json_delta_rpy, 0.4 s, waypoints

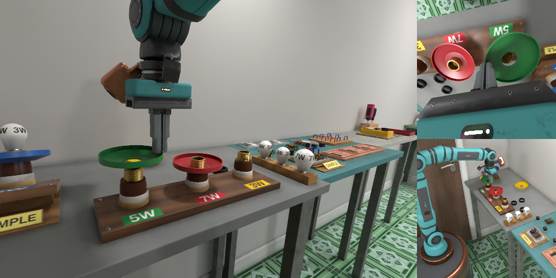R 610 119 876, 0 0 -100, -13 99 0, 2. Camera 226 237 978, 84 -50 -21, -50 -87 5

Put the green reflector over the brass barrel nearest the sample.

{"arm": {"position": {"x": 0.9, "y": -1.4, "z": -12.8}, "rotation": {"roll": 0.1, "pitch": 0.0, "yaw": 0.0}, "grip": 0.00}}
